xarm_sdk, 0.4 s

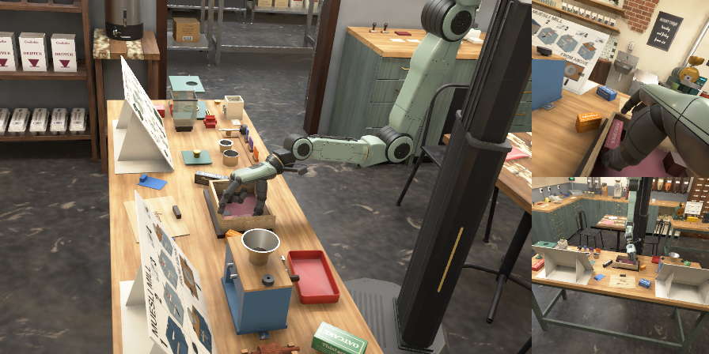R 579 358 56, 16 43 -89, 87 36 33, 60, tips 19 2 149, 20 110 150, 8 52 89, -13 48 80. Base. Camera 424 1554 883, 6 -86 -50, -98 -14 11
arm.set_servo_cartesian([579.0, 358.2, 56.2, 159.4, -18.4, 119.4])
arm.set_gripper_position(440)
arm.move_thumb(19.3, 2.3, 148.7)
arm.move_index(19.9, 109.7, 149.8)
arm.move_middle(7.8, 52.2, 89.4)
arm.move_ring(-13.4, 48.4, 79.7)
base.move(0.0, 0.0, 0.0)

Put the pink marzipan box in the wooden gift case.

arm.set_servo_cartesian([580.2, 359.4, 57.2, 159.3, -18.4, 119.4])
arm.move_thumb(19.2, 2.5, 148.6)
arm.move_index(19.8, 109.6, 149.8)
arm.move_middle(7.8, 52.2, 88.7)
arm.move_ring(-13.4, 48.3, 79.6)
